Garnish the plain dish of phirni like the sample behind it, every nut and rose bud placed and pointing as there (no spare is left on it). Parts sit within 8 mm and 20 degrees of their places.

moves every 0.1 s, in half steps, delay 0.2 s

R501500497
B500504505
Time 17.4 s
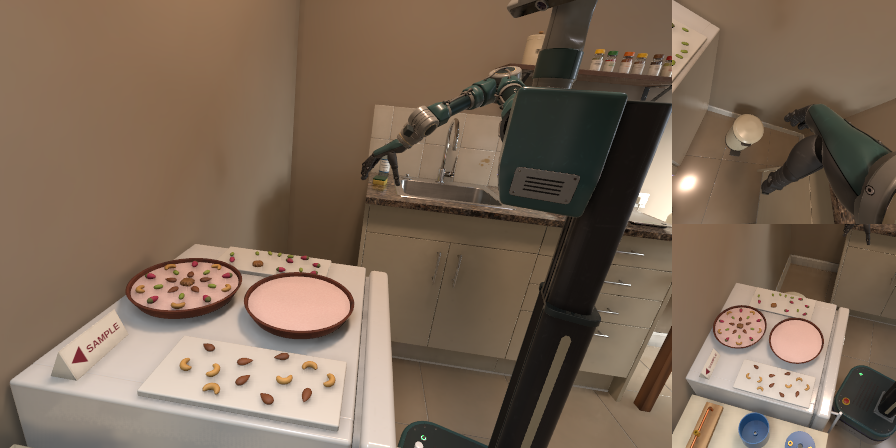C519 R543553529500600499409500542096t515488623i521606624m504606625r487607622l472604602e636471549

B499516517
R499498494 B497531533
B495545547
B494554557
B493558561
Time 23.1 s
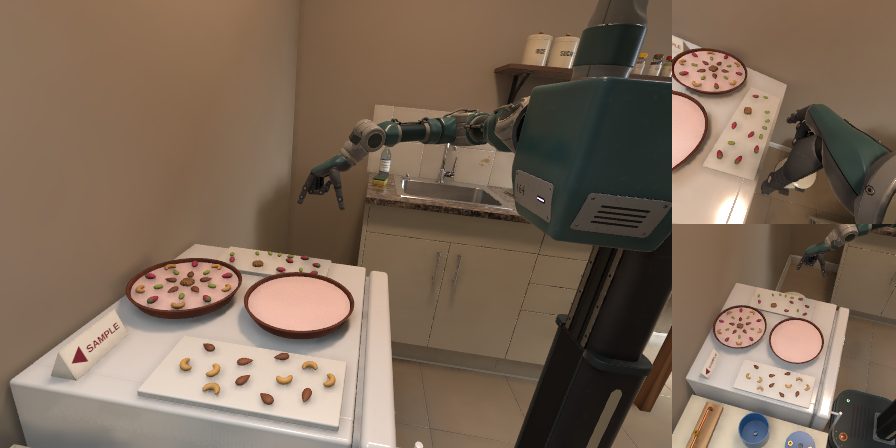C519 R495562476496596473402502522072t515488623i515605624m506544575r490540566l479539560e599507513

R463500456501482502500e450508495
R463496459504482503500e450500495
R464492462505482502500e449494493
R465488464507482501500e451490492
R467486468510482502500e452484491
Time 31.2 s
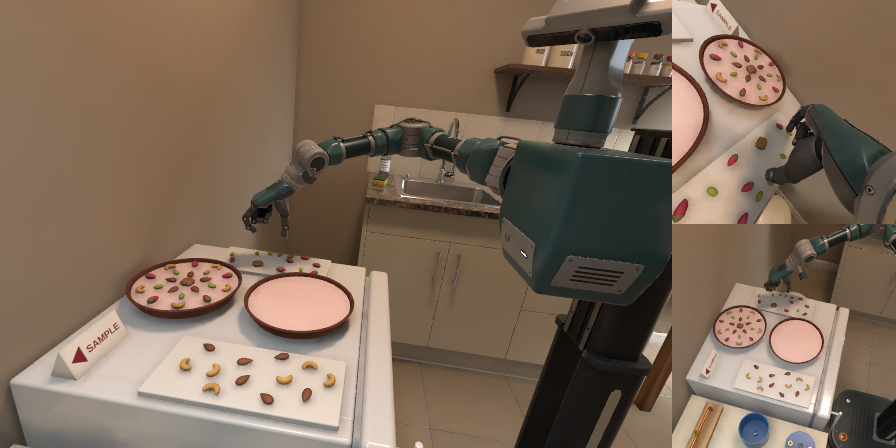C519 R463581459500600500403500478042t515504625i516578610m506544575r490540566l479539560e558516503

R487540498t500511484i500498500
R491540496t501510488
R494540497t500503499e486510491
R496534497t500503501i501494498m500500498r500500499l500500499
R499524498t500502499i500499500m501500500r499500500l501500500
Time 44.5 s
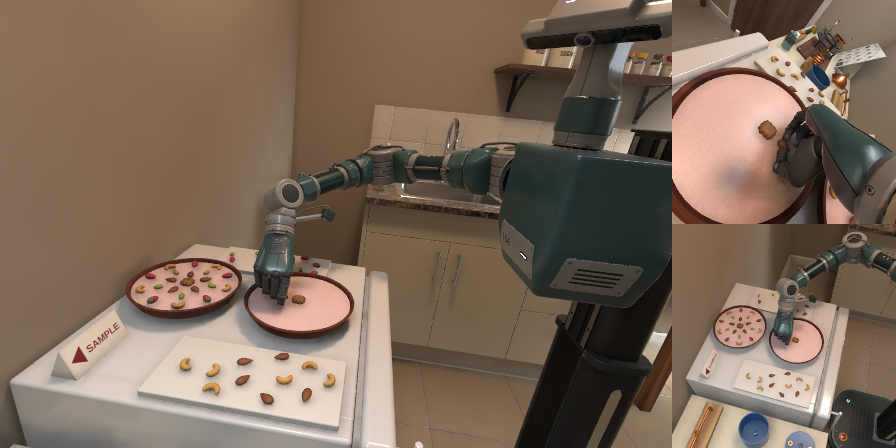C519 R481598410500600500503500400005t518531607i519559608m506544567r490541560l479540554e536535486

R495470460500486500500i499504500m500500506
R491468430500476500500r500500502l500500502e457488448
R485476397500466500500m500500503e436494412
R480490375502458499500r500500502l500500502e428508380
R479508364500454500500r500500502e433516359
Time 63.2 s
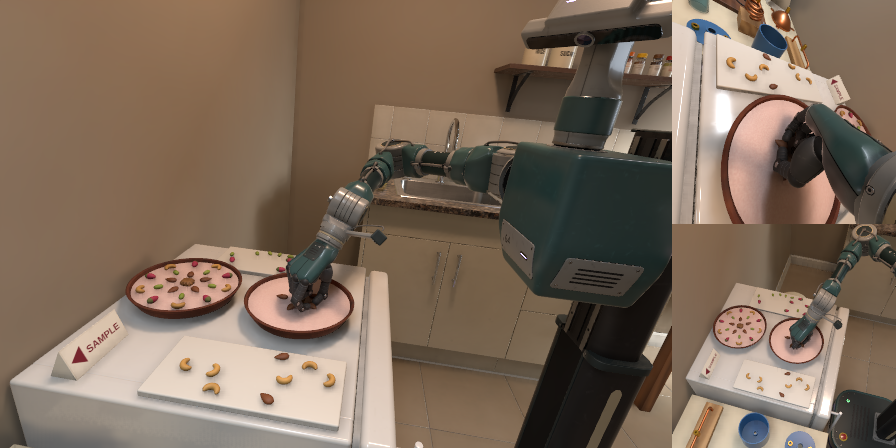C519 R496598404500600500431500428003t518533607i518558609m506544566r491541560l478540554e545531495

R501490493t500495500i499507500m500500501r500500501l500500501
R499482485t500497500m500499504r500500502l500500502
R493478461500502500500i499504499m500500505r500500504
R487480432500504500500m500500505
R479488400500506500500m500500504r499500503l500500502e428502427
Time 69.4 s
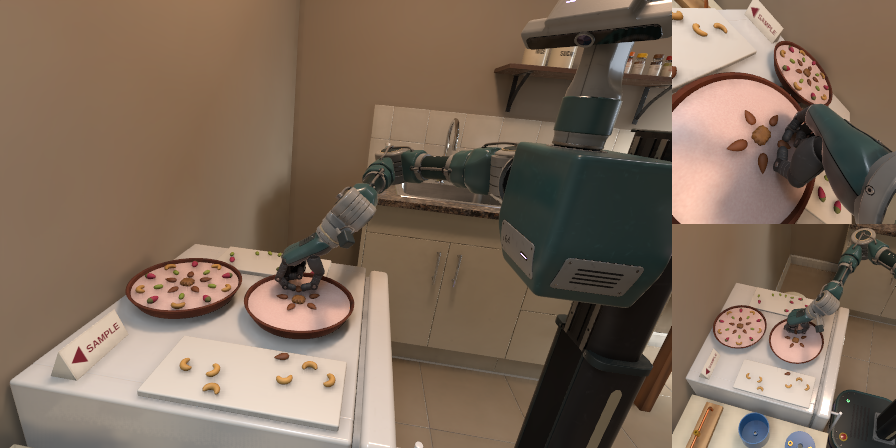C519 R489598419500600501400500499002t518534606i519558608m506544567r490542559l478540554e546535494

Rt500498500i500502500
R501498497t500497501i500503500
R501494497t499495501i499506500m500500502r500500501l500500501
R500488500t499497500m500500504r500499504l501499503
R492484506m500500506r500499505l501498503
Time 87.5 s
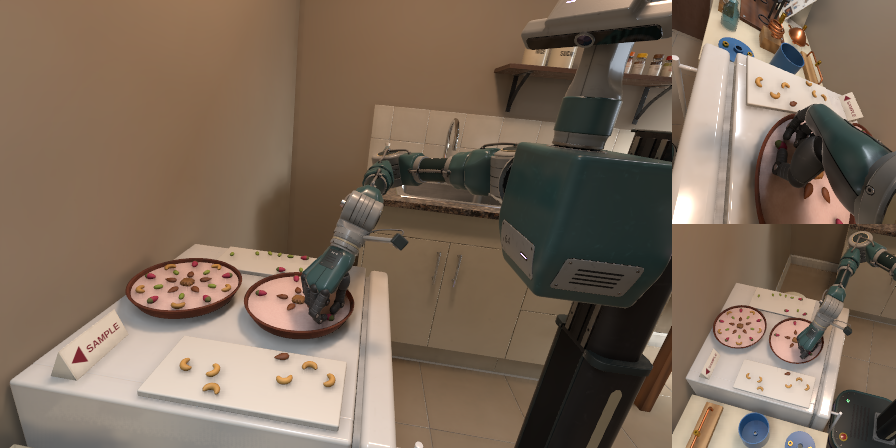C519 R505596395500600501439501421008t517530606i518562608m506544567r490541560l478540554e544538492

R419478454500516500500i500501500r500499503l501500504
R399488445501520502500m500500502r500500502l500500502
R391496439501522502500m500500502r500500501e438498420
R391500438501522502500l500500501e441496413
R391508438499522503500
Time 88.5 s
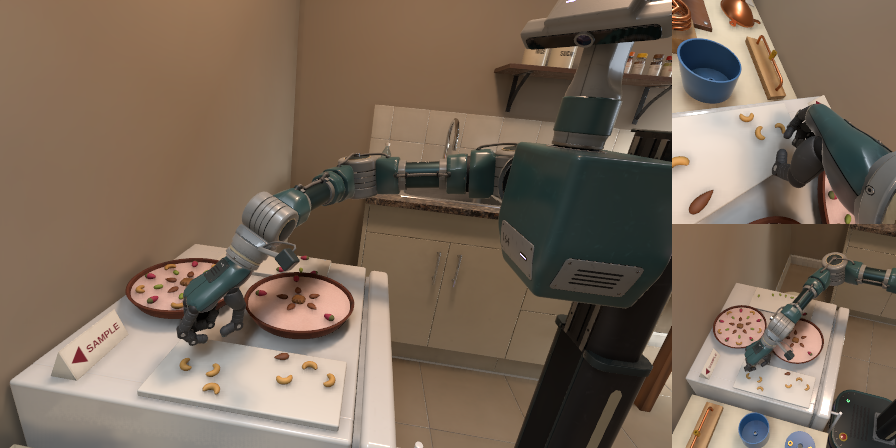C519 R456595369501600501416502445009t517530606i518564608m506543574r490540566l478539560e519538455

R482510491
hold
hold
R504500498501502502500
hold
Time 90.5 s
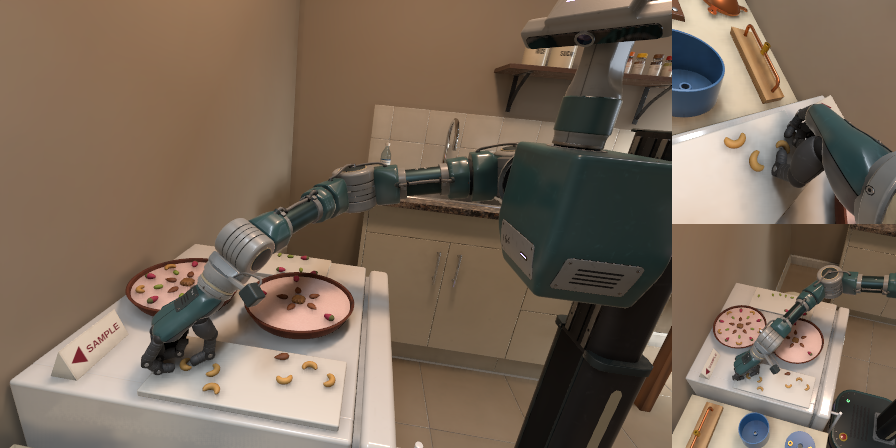C519 R448603363500600501413501451011t518529606i517566608m506544574r490540566l478539560e516542442

hold
Rt500505500i500495500
hold
Ri501495500
Ri501495500
Ri501495500
Rt500501500i500495500
Rt500502500i500495500
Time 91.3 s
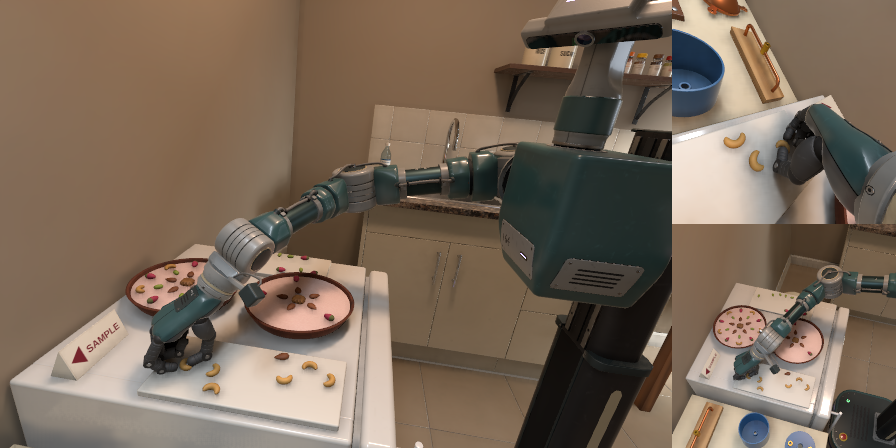C519 R448604364500600501413501451003t518534606i518560608m506544574r490540566l478539560e516542442

Rt500503500i500498500
Rt500500499i500499499m500500499r500500499l500500499
R505498502t500501498i500498498m500500497r500500497l500500497
R512488514500498500500l501500497
R520476530t501503499i501497499m500500497r500500497
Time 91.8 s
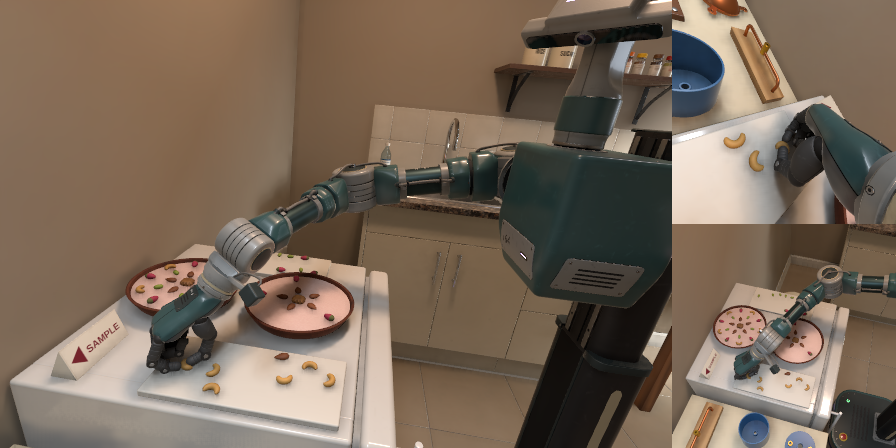C519 R448603363500600501413501451000t517535607i519556608m506544574r490540566l478539560e516542442

R538464559m500500497r500500497l501501498
R554458587500498500500m500500497l500500498
R567462607500496500500t500503499i500497499m500500497r500501498l500500498e543474620
R570474612500496500500m500500497r500501498l500501498
R562492596
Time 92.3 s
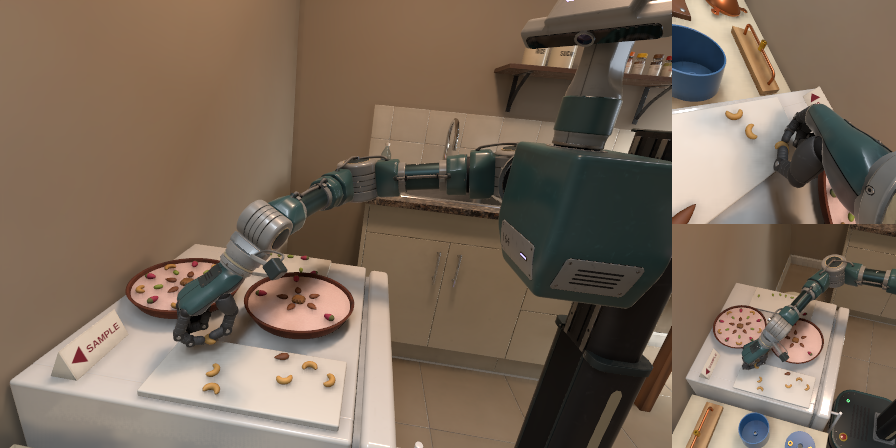C519 R456597376500600501413500450000t518535606i519555608m506544569r490540562l479540556e520539458

R549506572502496499500
R530512541t500504499r499501499
R514510518
R505506504
hold
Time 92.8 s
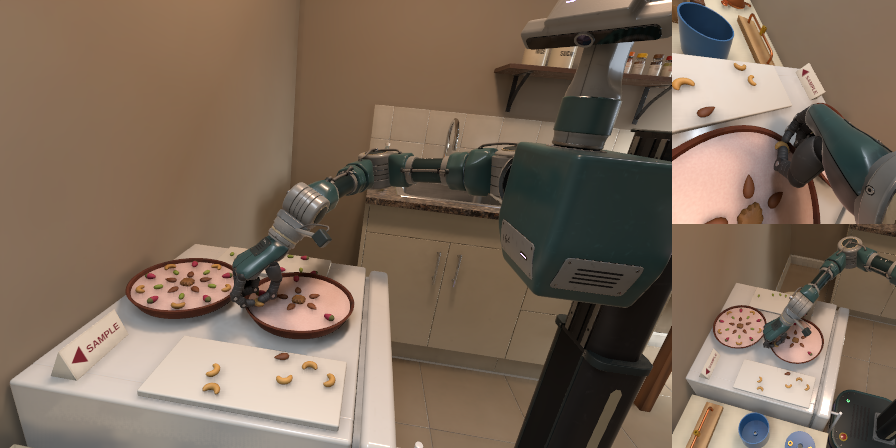C519 R469595398499600501415500448000t518535606i519555608m507544566r490541560l479541554e533537481

hold
hold
R502500499t500502499i500498499
R501502497t500500499i500499500
Rt500499500i500501500
R503500496t500498500i500502500
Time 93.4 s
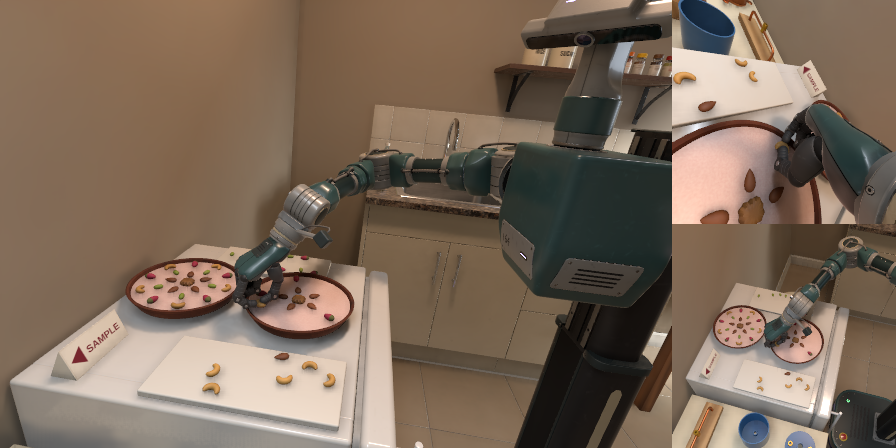C519 R470596399500600501415500447000t517535607i519555608m507544566r490541559l478541554e533537482

Rt500497501i500503500
R504496498t500496500i499506500m500500501r500500501l500500501
R502492495500498500500t500498500m500500504r500500502l500498503
R499486485500494500500t500500499m500500506r500500503l500499504
R493486461500482500500m500500506r500500503l500499502
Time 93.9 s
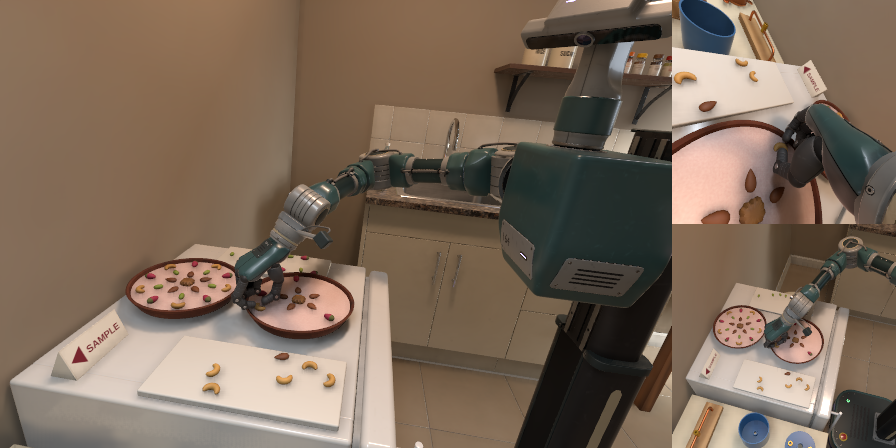C519 R470596399500600501415500447006t517531607i518560608m507544567r490541560l478541554e533538482

R488488434500468500500m500500502r500500503l500500502
R484494405499452498500m500500502e453492432
R480498384501440497500r500500502l501500502
R479504373500436500500r500500502
R480508375498436501500
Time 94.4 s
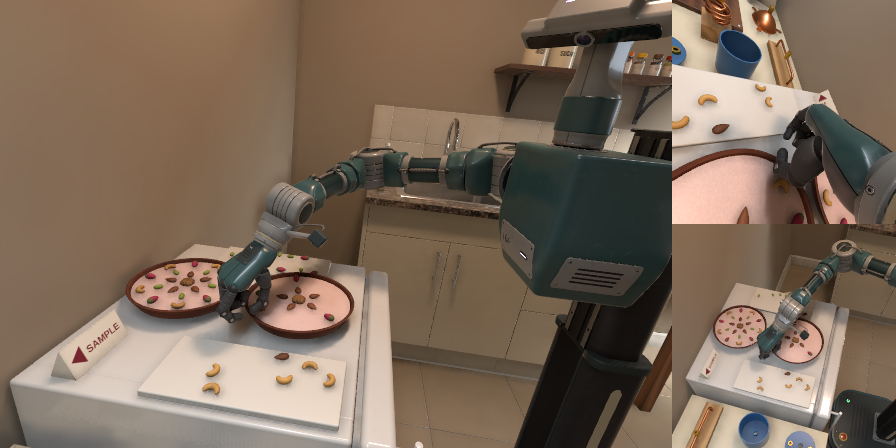C519 R467593383501600501434501425006t517532606i518562608m507543573r490541564l478540558e526536473

R484516396500446500500r500499501l500499501
R488520421500458500500
R496518453499474503500
R500514479499488503500
hold
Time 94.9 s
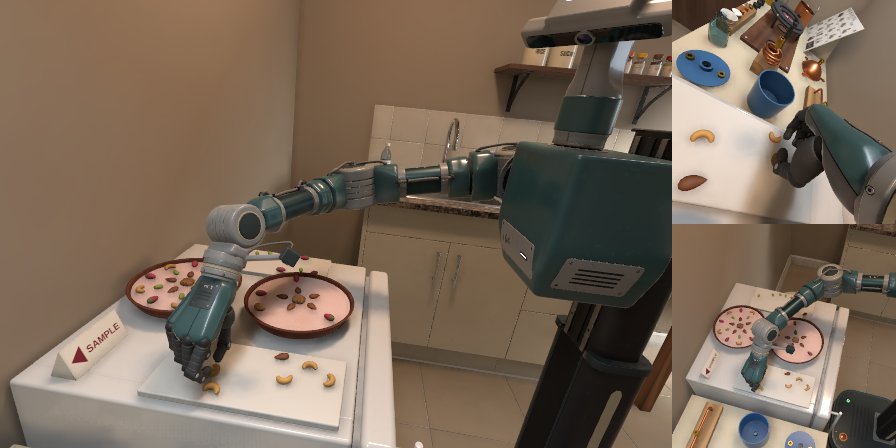C519 R461597355501600501477501403006t517532606i518562608m507543574r490540566l478539560e516542443

R502502499
hold
hold
R507514496t500497500i499503500
R512526493
R511526494
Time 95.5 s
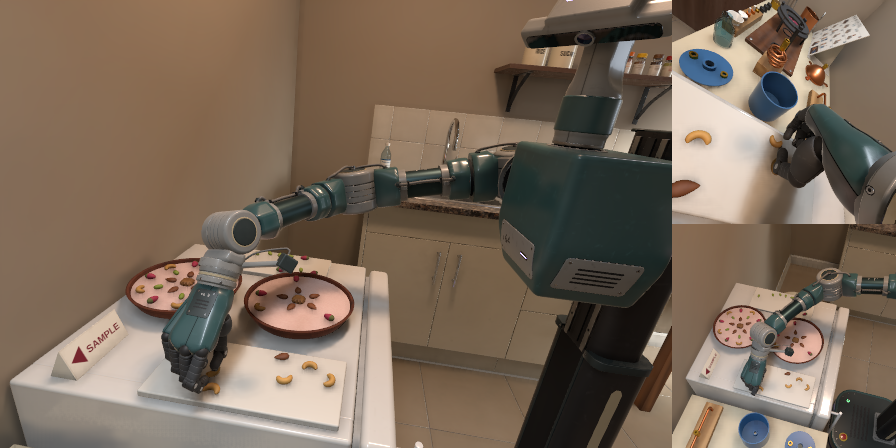C519 R461598354500600501479501402006t517532606i518562608m507543574r490540566l478539560e516543440

R504516495i500501500
R501508497
R502502499
Ri500501500
hold
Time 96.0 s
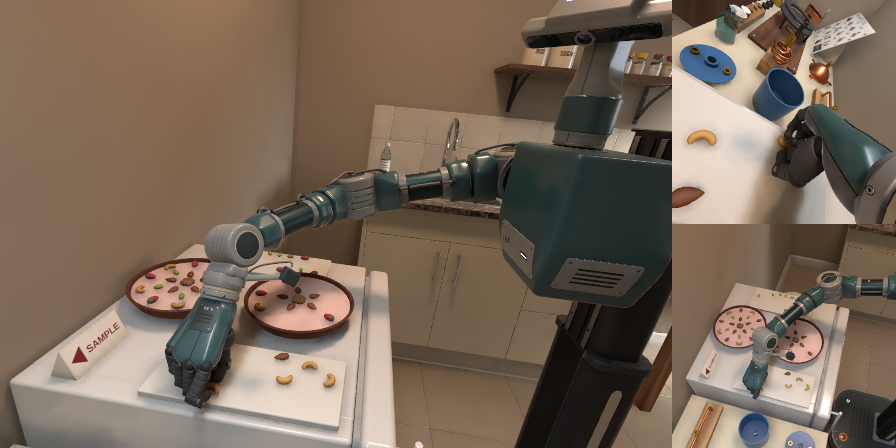C519 R462603353500600501479501402010t517529606i518565608m507543574r490540566l478539560e517546439

Rt500503500i500498500
Rt500505500i500496500
R502498499
Ri500496500
Ri500496500
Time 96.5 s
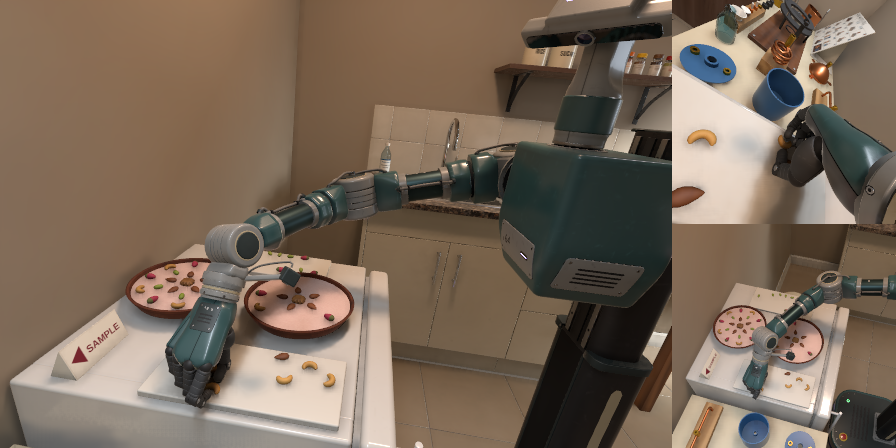C519 R462603353500600501479501402008t517531606i518564607m507543574r490540566l478539560e517546439

Rt500501500i500495500
Rt500502500i500495500
Rt500503500i500495500
Ri500500501
Rt500500499i500499499l501500499
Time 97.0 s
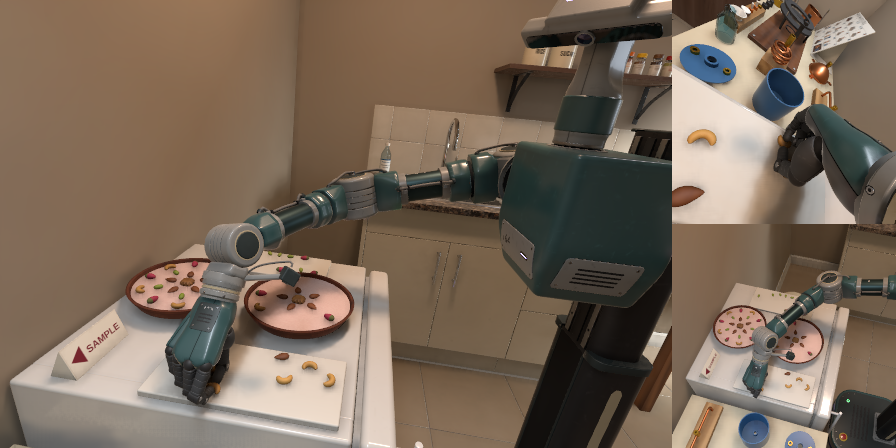C519 R462603353500600501479501402001t517534606i518557608m507543574r490540566l478539560e517546439

R502498499t501501498i501498498m500500497r500500497l501500497
R504490503500498500500i501497498
R503478510500494500500t501503499i501496499m500500497r500500497
R506464533500484500500i500497499m500500497r500500497l501501497e500482525
R512458561500474500500m500500497e503482544
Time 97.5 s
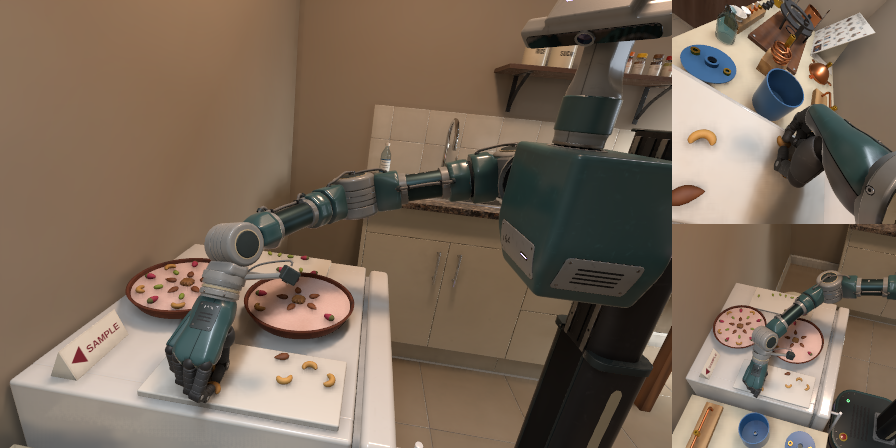C519 R463602354500600501480501402000t518535605i519556607m507543572r490540564l479539558e517546440

R515464594500462500500i500497498m500500497r500501498e511492560
R519474614501452497500r500501498l500501499e515500560
R519486623501446497500m500501498l500501499e518500556
R520494625501444497500e515498546
R520498625501444497500e517500541
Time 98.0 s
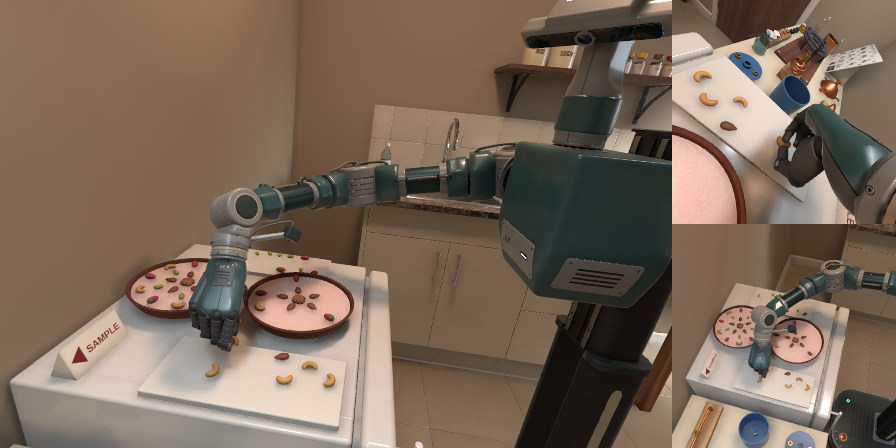C519 R465594373499600501507501400000t518535606i519556608m507544567r490541560l479540555e519543453

R522500624501446497500e514498536
R522502624501446497500e512492532
R520502620501448497500e512490527
R517506602501456497500e507494517
R515510576501466497500
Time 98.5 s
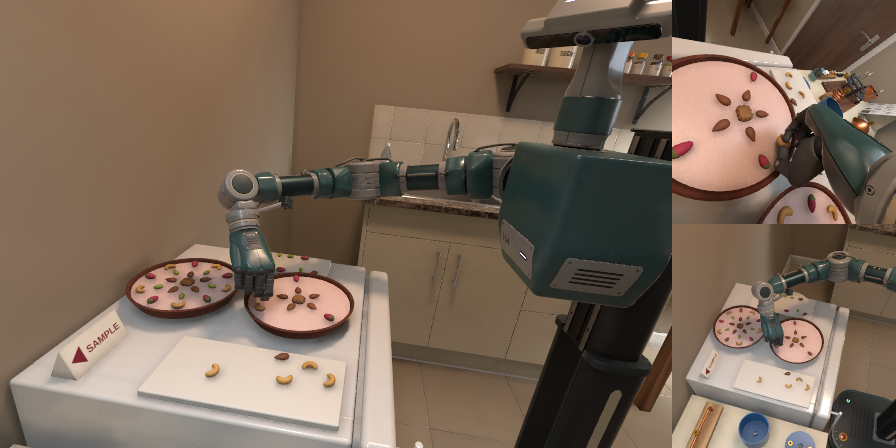C519 R471593406499600500555500416000t518535606i519556608m507545566r490541559l479541554e524542465

R510510545504478498500
R506510520
R502504504502496499500
hold
hold
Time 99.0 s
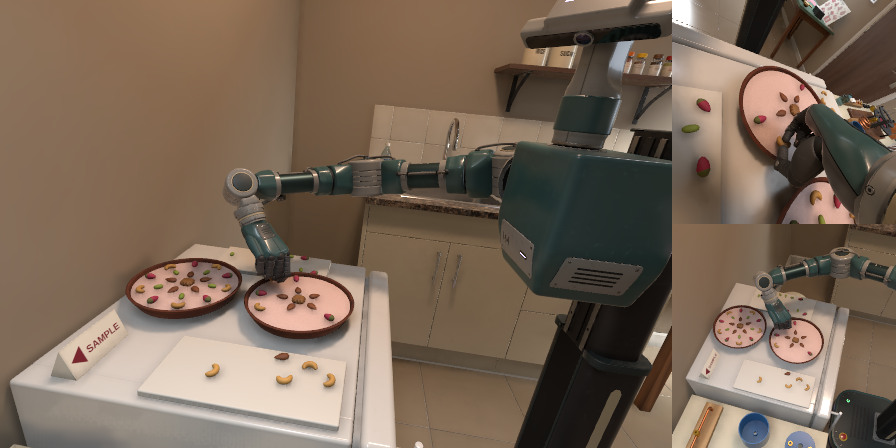C519 R473595424500600500575500434000t518535606i519556608m507545566r490541559l479541554e525541469

hold
R504502498t500501500i501498499
Rt499500500i500499500
Rt500499500i500501500
Rt500498500i499502500
R501498497t501497501i500503500
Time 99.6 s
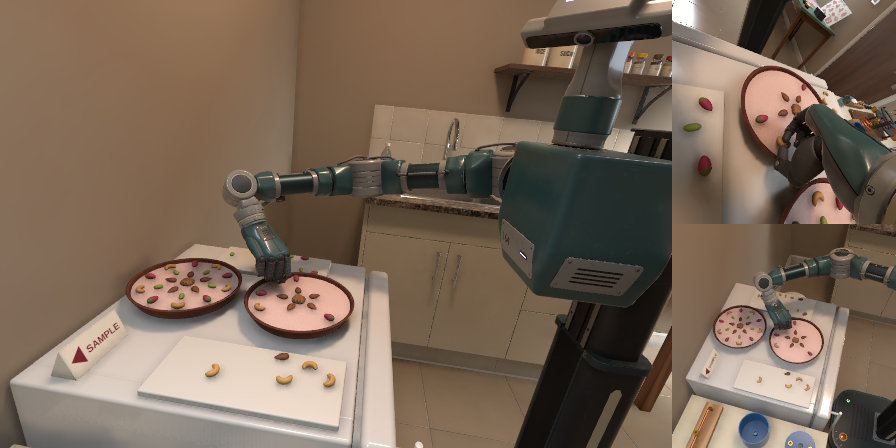C519 R473596424500600500575500434000t518535606i519556608m507545566r490541559l479541554e525541469

R501496497t500496501i499506500m500500501r500500501l500500501
R501492497t500498500m500499503r500500502l500499502
R504486495m500500505l500498503
R510484484501498502500m500500506r500500502l501498503
R517486468501494502500m499500505r500500502l501499503
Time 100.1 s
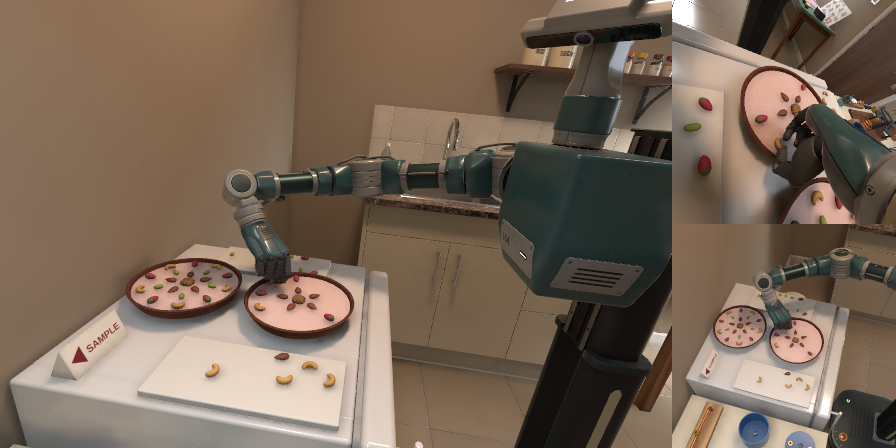C519 R473595424500600501575500434006t518531607i518560608m507544567r490541560l479541554e525541469

R531492439500488500500r500500502
R546498411500484500500r500500502e488506477
R556500392500480500500m500500501r500500502l500500501e485506467
R560498385500478500500r500500502e481508456
R562500382499478498500e477510442
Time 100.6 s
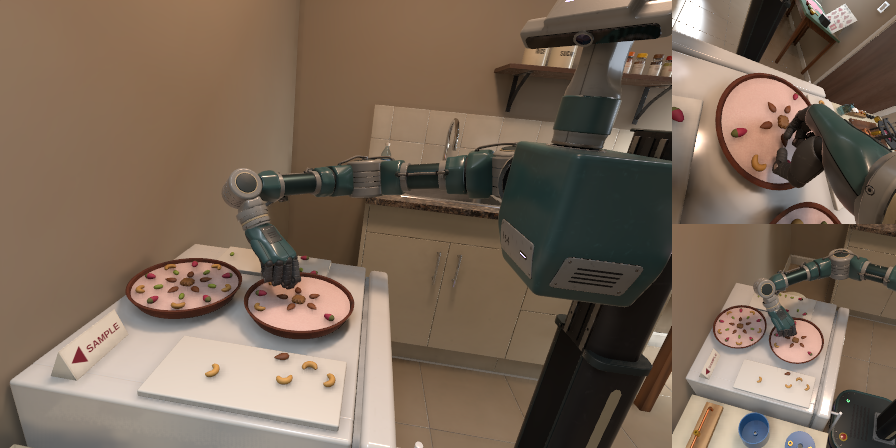C519 R478593415500600501579501439007t518531606i518563608m506544574r490541563l479539558e524541467

R561502380499478498500
R560504383498478501500
R561510384498478501500
R558516391500480500500e486514417
R552520401500482500500e489508418
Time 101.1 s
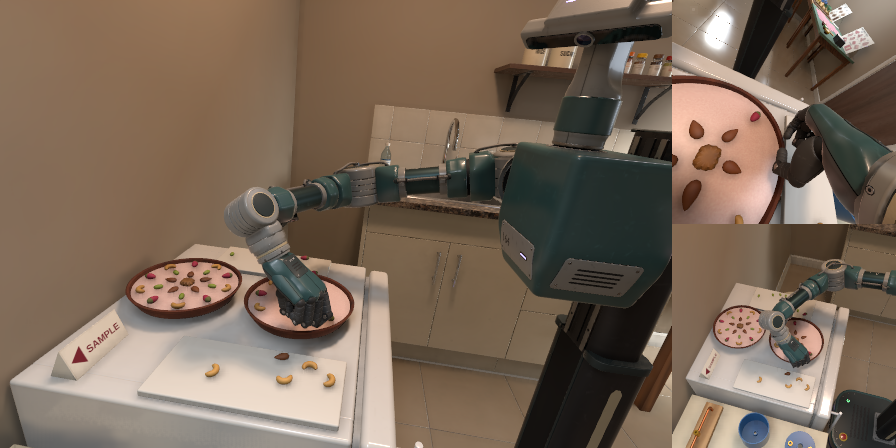C519 R495593381500600501591501458007t518531606i518563608m506544574r490541565l479538559e519544451

R539520428498486501500
R524516456497492499500
R512508480
R506502495500498500500
hold
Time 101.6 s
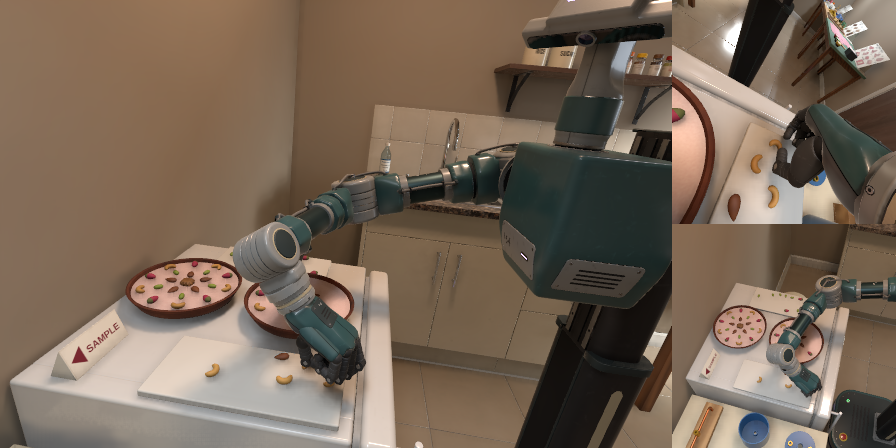C519 R506598359500600501596500472007t518531606i518563608m506544574r490541565l479538559e516547433

hold
R505514504t500497500i500503499
R507526510
R507526510i500502500
R503516505
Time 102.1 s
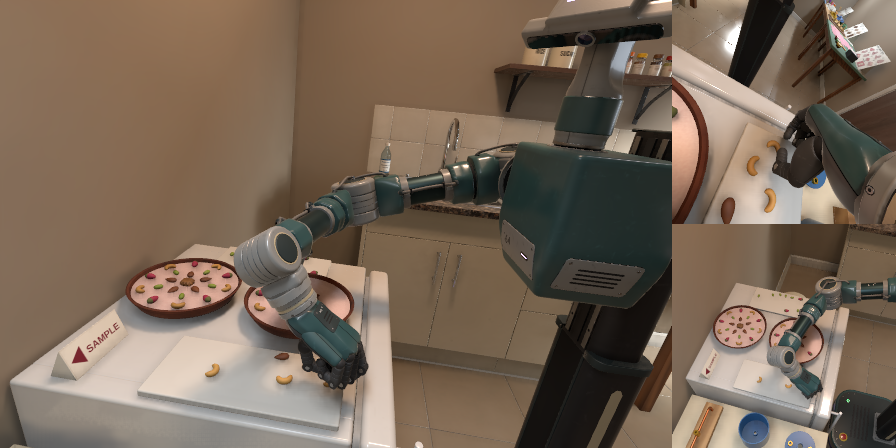C519 R507600358500600501596500473007t518531606i518563608m506544574r490541565l479538559e517548433

R502508499
hold
hold
hold
Rt499505500i500495500
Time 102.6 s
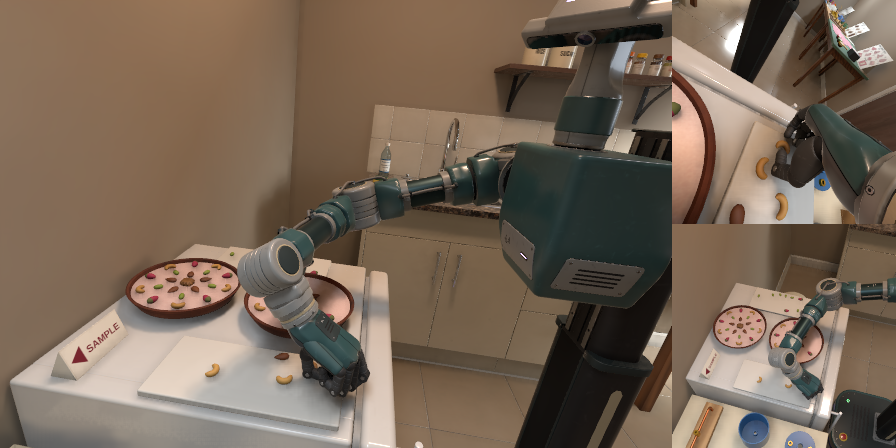C519 R508604360500600501596500473011t518529606i518565608m506544574r490541565l479538559e517550434

hold
R502498499t500504500i501495500
Ri501495500
Rt500501500i500495500
Rt500502500i500495500
Rt500503500i500495500
